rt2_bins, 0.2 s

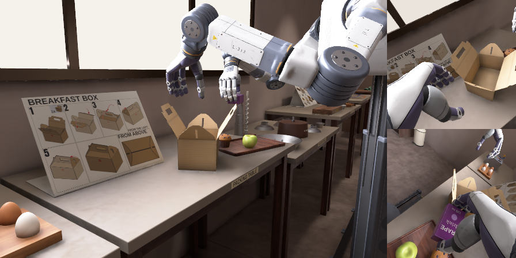R 430 -127 1034, -17 5 -98, 24 97 1, 74, tips 15 1 124, 21 90 126, 4 90 125, -13 90 121, -28 100 104. L 566 261 1081, -16 -31 -94, -75 66 -8, 59, tips 15 -10 125, 21 -84 126, 4 -84 125, -12 -85 122, -27 -87 109. Base. Camera 457 1116 1138, 12 -97 -19, -99 -12 0

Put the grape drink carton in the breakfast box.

0 146 160 126 128 128 138 96 128 128 128 128 128 128 128 128 128 128 128 128 128 123 130 128 128 128 128 128 128 97 128 128 128 128 128 128 128 128 128 128 128 128 128 128 128 128 128 128
